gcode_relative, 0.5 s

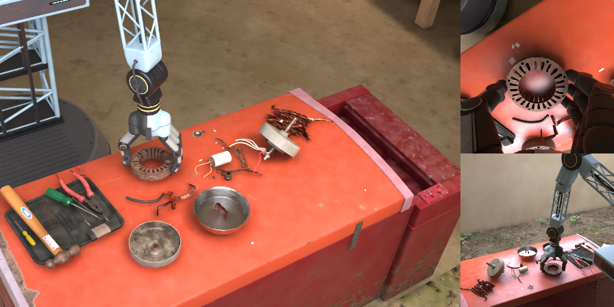R 576 226 30, 7 0 -100, 49 87 3, 114, tips 0 -70 176, 30 62 178, 0 68 178, -30 61 179. Camera 1778 -366 1324, -59 42 -69, 53 85 7

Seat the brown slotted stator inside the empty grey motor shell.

G91 G1 X81.3 Y-38.1 Z36.7 A-0.9 B-0.1 C-0.4 S99.3
